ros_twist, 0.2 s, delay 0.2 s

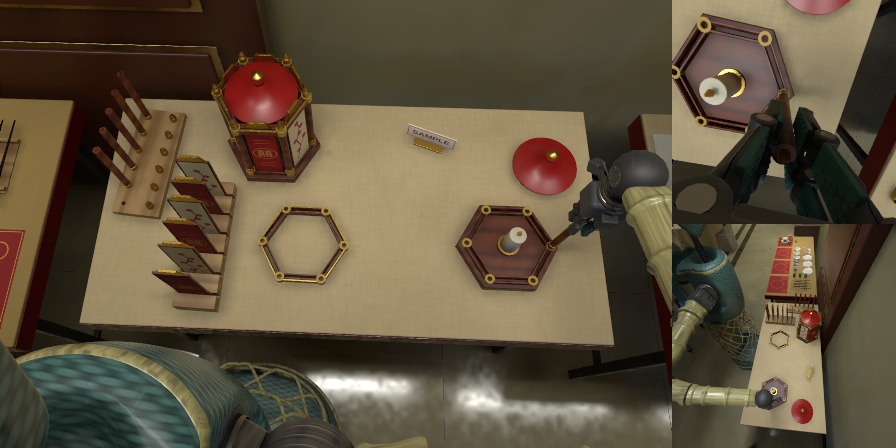R 628 -671 202, 1 0 -100, 6 -100 0, 13. Base. Camera 156 -255 1252, 33 8 -94, 19 -98 -1

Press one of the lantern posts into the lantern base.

twist: {linear: {x: 0.000, y: 0.000, z: 0.000}, angular: {x: 0.00, y: 0.00, z: 0.00}}
gripper: {position: 0.036}
cmd_vel: {linear: {x: 0.000, y: 0.000}, angular: {z: 0.00}}
